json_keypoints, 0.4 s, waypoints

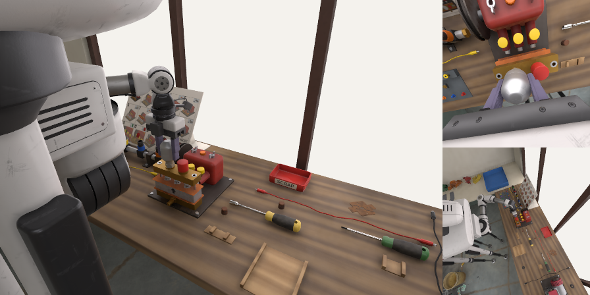R 582 140 174, 0 1 -100, -3 -100 -1, 47. Base. Camera 51 -349 567, 77 44 -47, 49 -87 0
{"arm": {"points": [581.2, 138.8, 294.1, 582.7, 173.0, 174.3, 580.6, 106.2, 173.9]}, "base": [0.0, 0.0, 0.000]}

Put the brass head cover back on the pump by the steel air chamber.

{"arm": {"points": [580.7, 139.2, 287.9, 582.2, 168.1, 167.8, 580.3, 109.8, 167.9]}, "base": [-0.1, 0.0, 0.000]}
